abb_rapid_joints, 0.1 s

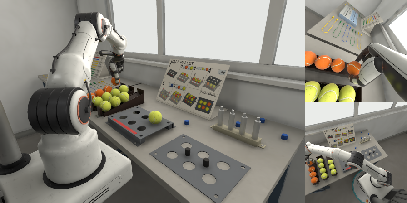R joints -39 49 57 11 50 -55, 643 568 133, 1 0 -100, 40 92 0, 35, tips 22 27 177, 22 106 178, 9 61 95, -14 58 84, -30 58 77. Torso joints 474. Base. Camera -85 -450 436, 69 63 -37, 66 -75 -4
MoveAbsJ [-38.6,48.8,56.7,10.8,50.2,-54.6], vmax, fine, tool0;
g_MoveTo 35.1;
Set_thumb [21.7,27.4,176.5];
Set_index [21.8,106.3,177.7];
Set_middle [9.1,61.1,94.6];
Set_ring [-13.7,57.9,84.4];
Set_little [-30.2,57.5,76.5];
Set_torso [473.7];
Set_base [0.0,0.0,0.0];

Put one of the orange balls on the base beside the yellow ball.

MoveAbsJ [-35.7,42.1,65.0,15.7,52.9,-66.1], vmax, fine, tool0;
g_MoveTo 19.4;
Set_thumb [22.3,36.0,175.5];
Set_index [22.6,97.3,176.7];
Set_middle [9.1,61.0,91.9];
Set_ring [-13.8,58.7,81.7];
Set_little [-30.2,58.7,73.5];
